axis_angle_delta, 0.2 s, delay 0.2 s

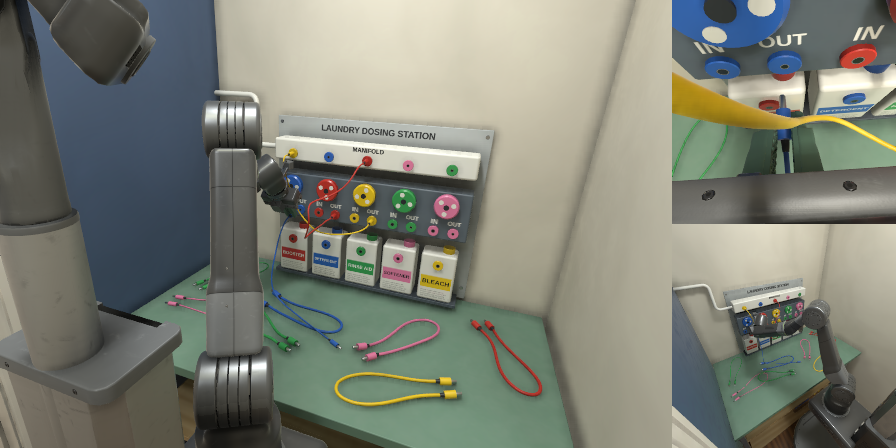R 698 218 269, 67 0 -74, 0 -100 0, 11. Base. Camera -345 -300 663, 89 31 -35, 34 -94 4

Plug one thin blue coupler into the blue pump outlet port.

position: 0.0 -0.2 0.0; gripper: 0.0
base: 0.0 0.0 0.0
